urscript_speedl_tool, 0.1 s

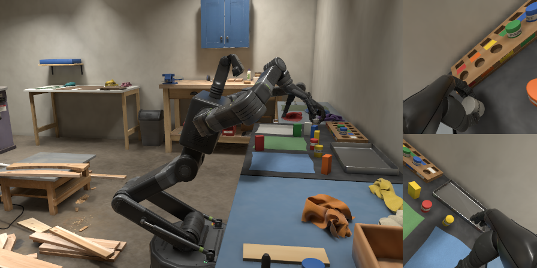R 403 266 1405, 0 100 0, 99 0 -17, 96, tips 15 -12 123, 21 106 124, 4 106 125, -13 107 122, -28 104 102. L 689 420 2016, 0 100 0, -97 0 25, 28, tips 15 -23 124, 24 -65 125, 6 -68 125, -10 -40 60, -21 -40 54. Base. Camera 459, 0 24 97, 100 2 0

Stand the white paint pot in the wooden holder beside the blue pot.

speedl(in_tool([0.000, 0.000, 0.000, 0.00, 0.00, 0.00]), a=5) # right
rq_move(0) # right
set_thumb([0.000, 0.000, 0.000]) # right
set_index([0.000, 0.000, 0.000]) # right
set_middle([0.000, 0.000, 0.000]) # right
set_ring([0.000, 0.000, 0.000]) # right
set_little([0.000, 0.000, 0.000]) # right
speedl(in_tool([0.000, 0.000, 0.000, 0.00, 0.00, 0.00]), a=5) # left
rq_move(220) # left
set_thumb([0.000, 0.000, 0.000]) # left
set_index([0.000, 0.000, 0.000]) # left
set_middle([0.000, 0.000, 0.000]) # left
set_ring([0.001, -0.009, -0.018]) # left
set_little([0.000, -0.001, -0.013]) # left
set_base([0.000, 0.000, 0.00])
